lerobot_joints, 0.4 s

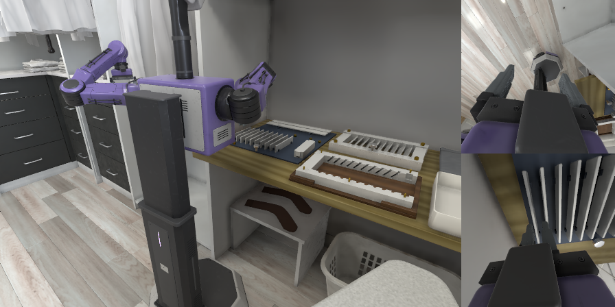R joints 107 -12 52 52 -25 -84 79, 558 74 91, -1 -1 -100, -5 -100 1, 19. L joints 89 141 122 125 -5 -154 104, 148 537 290, 0 0 -100, 77 -64 0, 94. Torso joints 806. Base. Camera -644 -688 528, 75 53 -40, 57 -82 -2
{"right_j1.pos": 106.7, "right_j2.pos": -12.1, "right_j3.pos": 51.8, "right_j4.pos": 52.3, "right_j5.pos": -24.7, "right_j6.pos": -84.3, "right_j7.pos": 78.7, "right_grip.pos": 20, "left_j1.pos": 89.3, "left_j2.pos": 141.2, "left_j3.pos": 121.7, "left_j4.pos": 125.0, "left_j5.pos": -5.3, "left_j6.pos": -153.9, "left_j7.pos": 103.9, "left_grip.pos": 100, "t1.pos": 805.5, "forward.pos": 0.0, "left.pos": 0.0, "turn_left.pos": 0.0}

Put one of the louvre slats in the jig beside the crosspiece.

{"right_j1.pos": 103.8, "right_j2.pos": -15.2, "right_j3.pos": 50.4, "right_j4.pos": 47.3, "right_j5.pos": -24.7, "right_j6.pos": -83.6, "right_j7.pos": 79.1, "right_grip.pos": 20, "left_j1.pos": 89.4, "left_j2.pos": 141.2, "left_j3.pos": 121.6, "left_j4.pos": 124.8, "left_j5.pos": -5.3, "left_j6.pos": -153.9, "left_j7.pos": 103.8, "left_grip.pos": 100, "t1.pos": 805.6, "forward.pos": 0.0, "left.pos": 0.0, "turn_left.pos": 0.0}
